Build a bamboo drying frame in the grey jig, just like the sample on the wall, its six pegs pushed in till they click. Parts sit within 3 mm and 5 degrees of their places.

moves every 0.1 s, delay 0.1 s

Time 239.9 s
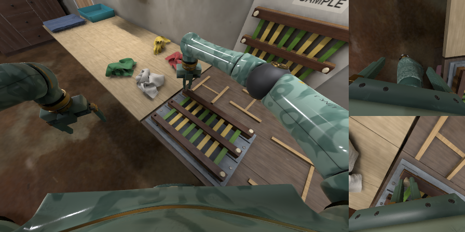C557 R512611369501600501600499501016e556551311 L413600305500600500591500541110e361547254

R501505499
R501503499499500500511
hold
hold
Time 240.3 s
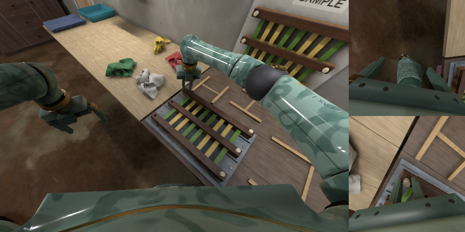C557 R512613368501600500600499501027e555551311 L413600305500600500591500541110e361547254

hold
R500497500
R500489500
R500481500
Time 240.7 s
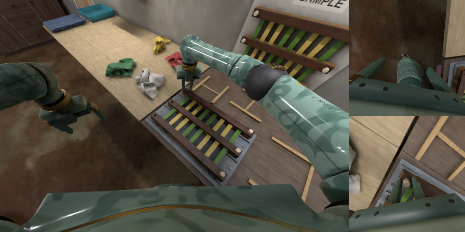C557 R512613369501600500600499501027e555552311 L413600305500600500591500541110e361547254

R500485499
hold
hold
R500500500500500500480
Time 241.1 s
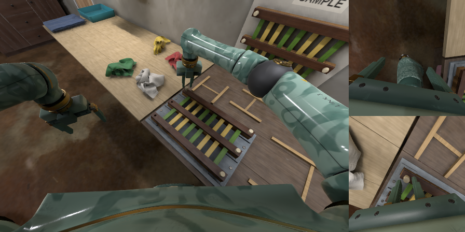C557 R512608368501600500600499501027e556549311 L413600305500600500591500541110e361547254

hold
hold
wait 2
R500503500
R500507500
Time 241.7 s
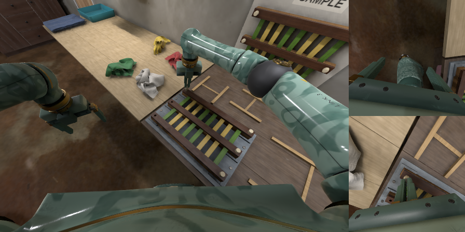C557 R512608368501600500600499501005e556549311 L413600305500600500591500541110e361547254

R500508499
R501509499
R501512499
R501514499
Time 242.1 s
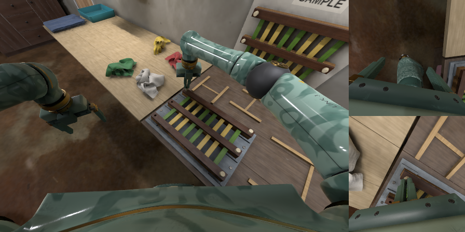C557 R511610369501600501600499501005e555550311 L413600305500600500591500541110e361547254

R501515499
R501515499
hold
R501512499
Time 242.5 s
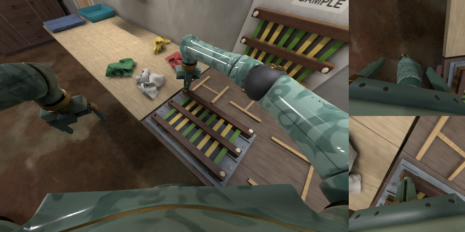C557 R511613369501600501600499501005e554552311 L413600306500600500591500541110e361547255

hold
hold
R501503499
R503493498
R510475495
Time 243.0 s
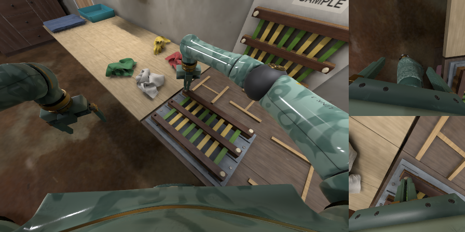C557 R512613369501600501600499501005e554552311 L413600305500600500591500541110e361547254

R519461490501500501500
R536470481502500501500e555485496
R550487474502500500500
R557497470501500500500
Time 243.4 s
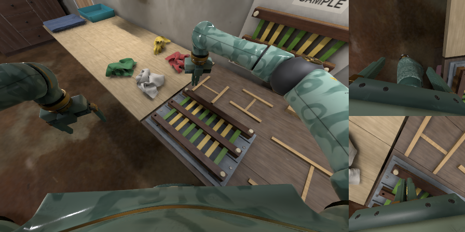C557 R523601363501600503600499501005e570547310 L413600305500600500591500541110e361547254

R558500469501500500500
R559500470501500500500
R559500470501500500500
R560500472501500500500
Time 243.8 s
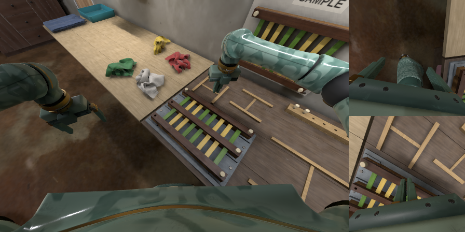C557 R548601350501600506600499501005e598546299 L413600305500600500591500541110e361547254

R560501474501500500504
R562501477501500500500
R562502480501500500500
R563502483502500499500
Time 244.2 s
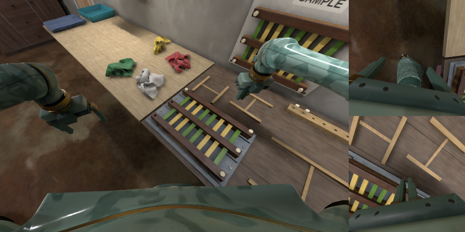C557 R574601340500600508600500501008e617545281 L413600305500600500591500541110e361547254

R563503486502500499506
R564503489
R565503492501500500505
R564504496502500500500
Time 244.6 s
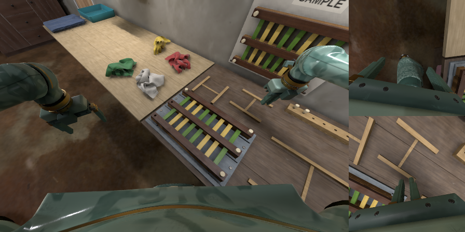C557 R601603335500599511600500501019e628543263 L413600305500600500591500541110e361547254

R564505498502500499505
R564504500502500499500
R564505501503500500505
R563505502
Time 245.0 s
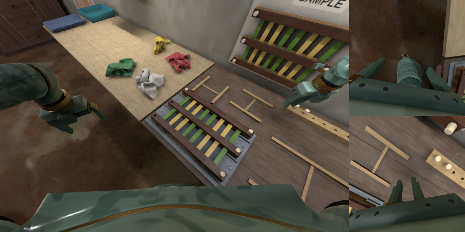C557 R629605334500599514600500501029e631541255 L413600305500600500591500541110e361547254

R561505502502500499503
R553505502502500499500
R545505502
R530509501
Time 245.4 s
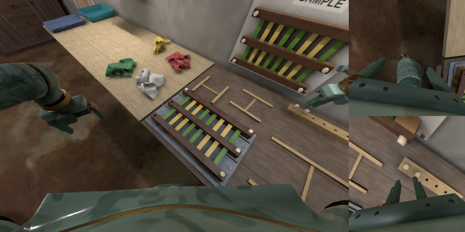C557 R654607335499599517600500501032e630542257 L413600305500600500591500541110e361547254

R517512501501500499500
R507510501
R501506501
hold
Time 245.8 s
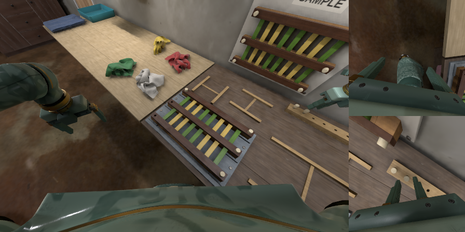C557 R661611335500598518600500501032e628545261 L413600305500600500591500541110e361547254

hold
hold
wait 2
R499506501
R499513501
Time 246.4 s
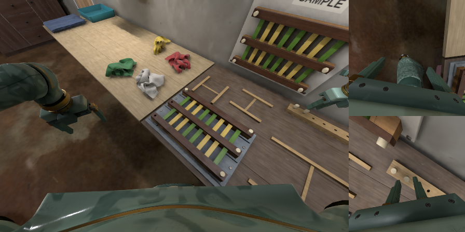C557 R661612335500598518600499501032e628545261 L413600305500600500591500541110e361547254

R499517501
R500516500
R500511500
R500505500
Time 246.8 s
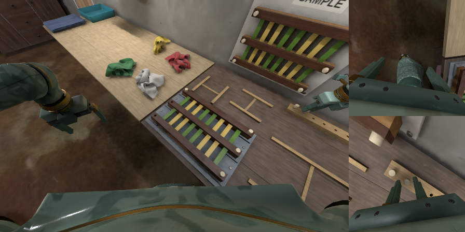C557 R660618336500598518600500501032e627548263 L413600305500600500591500541110e361547254

hold
hold
R499500499500500500468
hold
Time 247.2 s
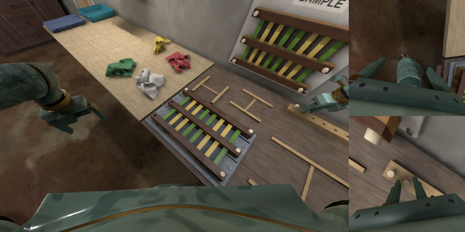C557 R660620336500598518600500501032e627549263 L413600305500600500591500541110e361547254

R500500500
hold
hold
hold
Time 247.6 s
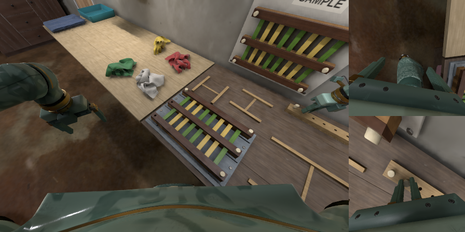C557 R660620336500598518600500501016e627549263 L413600305500600500591500541110e361547254

hold
R500491500
R500480500
R498464499
R491453499
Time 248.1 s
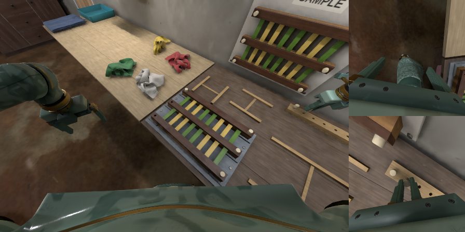C557 R660614336500598518600499501016e627547262 L413600305500600500591500541110e361547254

R471461501
R450477504500500501500
R438491505
R434498505e502494495
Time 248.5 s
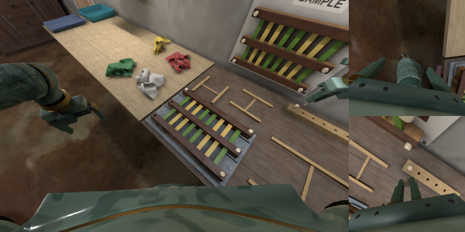C557 R645600337501598518600499501016e630541256 L413600305500600500591500541110e361547254

R434502504e499498504
R433501505500500501500
R432502504
R434501504
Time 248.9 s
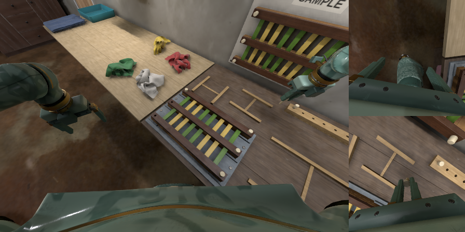C557 R617600339501598518600499501016e630541257 L413600306500600500591500541110e361547254

R434501505
R435501505
R434501505e483506534
R434501505
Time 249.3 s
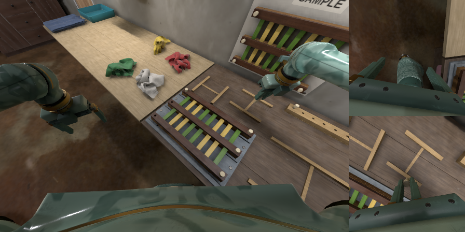C557 R588601341500598518600500501016e626544267 L413600305500600500591500541110e361547254

R435500505
R435500504
R435500504
R435500504
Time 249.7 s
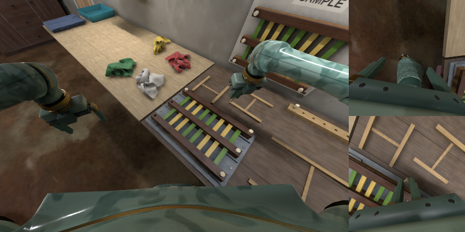C557 R560601343501598518600499501016e616546283 L413600305500600500591500541110e361547254

R435500505
R435500505
R436500504
R436500504
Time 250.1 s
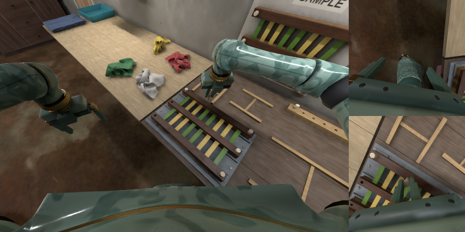C557 R532601345501598517600499501016e598548299 L413600305500600500591500541110e361547254

R435500504
R437500504
R444501504
R454501504
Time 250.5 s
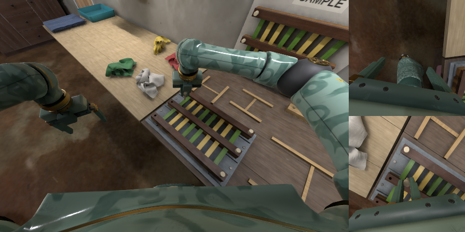C557 R504601347501599517600499501016e574547309 L413600305500600500591500541110e361547254

R468506502
R482510501
R493509501
R499506501
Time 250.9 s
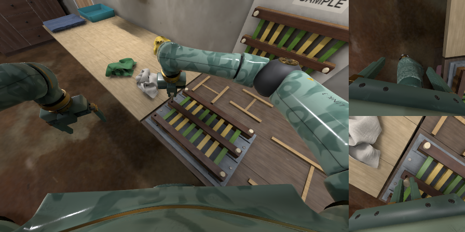C557 R492604348501598518600499501016e560548311 L413600305500600500591500541110e361547254

hold
hold
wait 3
R500502500
R499505500
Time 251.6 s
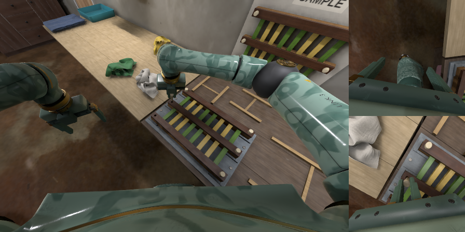C557 R492605348500598518600499501016e559549311 L413600305500600500591500541110e361547254

R499507500
R500507500
R500507499500500501500
R500506499
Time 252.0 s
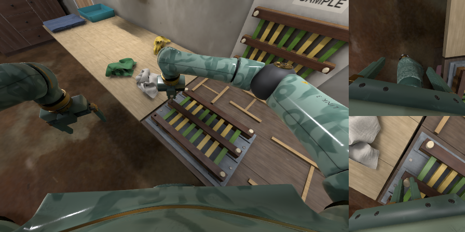C557 R492608348501598518600499501016e559551311 L413600305500600500591500541110e361547254

hold
hold
hold
R501503499
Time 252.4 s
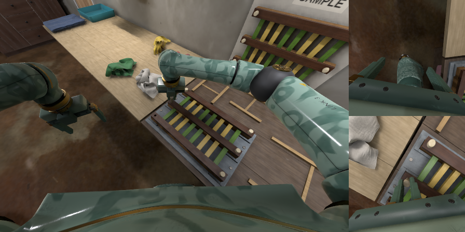C557 R492610348500598518600500501016e559552310 L413600305500600500591500541110e361547254

R501506499
R500507499
R500507499
hold
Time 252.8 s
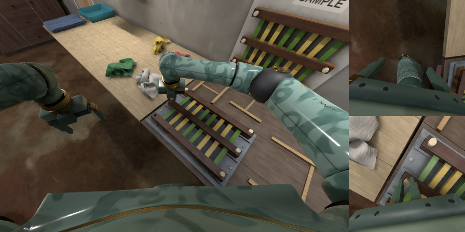C557 R492612348500598518600500501016e559553310 L413600305500600500591500541110e361547254

R501503500500500500511
hold
hold
hold
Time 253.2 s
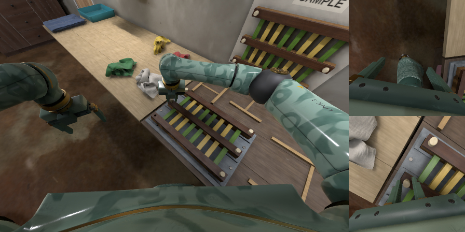C557 R492613348500598518600500501027e559554310 L413600305500600500591500541110e361547254

R500498499499500500500
R500494499495500499500
R500490499490500499500
R499488499488500500500
R500489499489500500500
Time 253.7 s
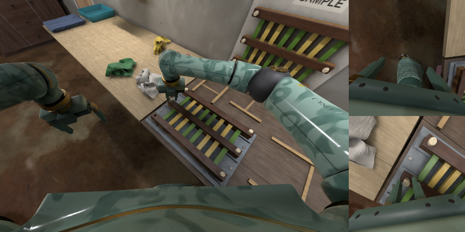C557 R492611348500599510600499501027e557552310 L413600305500600500591500541110e361547254

R500493499493499500500
R500497499
hold
hold
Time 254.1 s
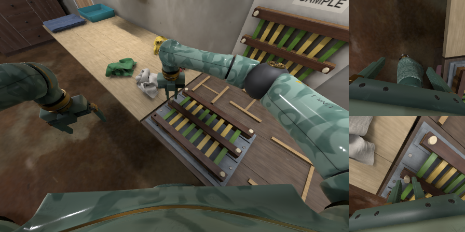C557 R492608348500600499600500502027e554550311 L413600305500600500591500541110e361547254

R501500500500500500480
hold
hold
hold
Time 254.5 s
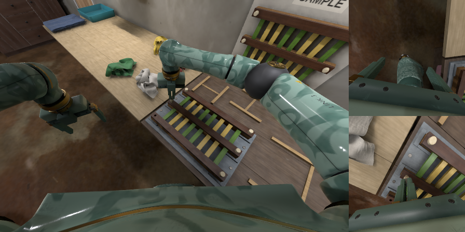C557 R492608348500600499600500502005e554550311 L413600305500600500591500541110e361547254

R500500499
R500503499
R500507500
R500509500
R500509499
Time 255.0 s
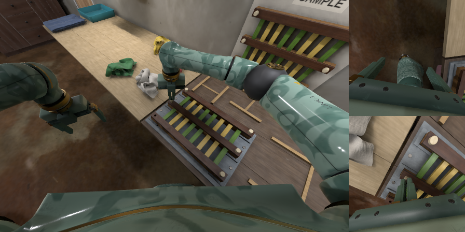C557 R492609348500600499600500502005e554551311 L413600305500600500591500541110e361547254

R500512499500500499500
R500514499
R500514499500500500500
R500513499
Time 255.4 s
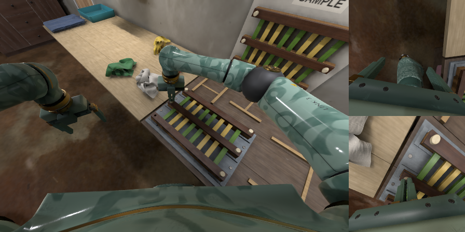C557 R492613348501600500600499502005e553553310 L413600305500600500591500541110e361547254

R500512499
hold
hold
R500504499
R502494499
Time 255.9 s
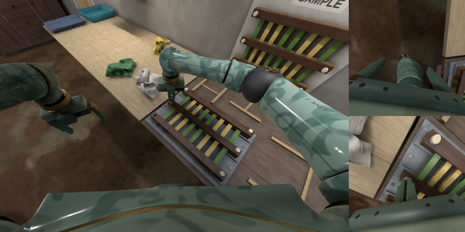C557 R492613348501600500600499502005e553553311 L413600306500600500591500541110e361547255

R508476497
R518461494501500500500
R536470489
R552486486501500500500
